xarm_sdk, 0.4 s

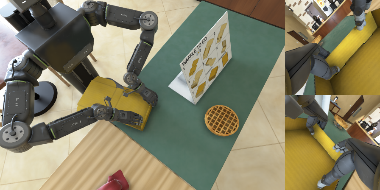R 522 -68 50, 12 14 -98, 84 52 17, 81, tips 13 -11 103, 18 89 104, 3 90 105, -10 95 100, -24 88 86. L 558 63 22, 29 0 -96, -96 -1 -29, 2, tips 16 -31 103, 18 -47 105, 3 -44 106, -10 -42 103, -22 -45 91. Base. Camera 751 -170 826, -31 28 -91, 79 60 -8
right.set_servo_cartesian([522.4, -67.7, 50.0, 170.1, -3.3, 122.4])
right.set_gripper_position(850)
right.move_thumb(12.6, -10.6, 103.2)
right.move_index(17.8, 88.9, 104.1)
right.move_middle(3.5, 89.6, 105.3)
right.move_ring(-9.7, 94.9, 100.3)
right.move_little(-23.8, 87.9, 85.7)
left.set_servo_cartesian([557.7, 63.4, 21.9, -163.1, -0.2, -89.2])
left.set_gripper_position(19)
left.move_thumb(15.6, -30.8, 103.1)
left.move_index(17.7, -46.9, 105.1)
left.move_middle(3.1, -43.6, 105.6)
left.move_ring(-10.4, -41.7, 102.7)
left.move_little(-22.4, -44.5, 90.9)
base.move(0.0, 0.0, 0.0)

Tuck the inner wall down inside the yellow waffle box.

right.set_servo_cartesian([521.2, -69.4, 42.5, 171.9, -4.1, 121.8])
right.set_gripper_position(846)
right.move_thumb(12.7, -10.5, 103.2)
right.move_index(17.7, 88.8, 104.2)
right.move_middle(3.4, 89.5, 105.3)
right.move_ring(-12.6, 68.5, 105.8)
right.move_little(-23.4, 89.0, 85.7)
left.set_servo_cartesian([558.7, 64.0, 21.4, -163.0, -0.1, -89.1])
left.set_gripper_position(6)
left.move_thumb(12.6, -64.9, 83.1)
left.move_index(15.7, -22.1, 90.1)
left.move_middle(4.3, -28.6, 95.6)
left.move_ring(-9.4, -36.7, 100.7)
left.move_little(-22.3, -44.4, 90.8)
base.move(-0.1, 0.0, 0.0)
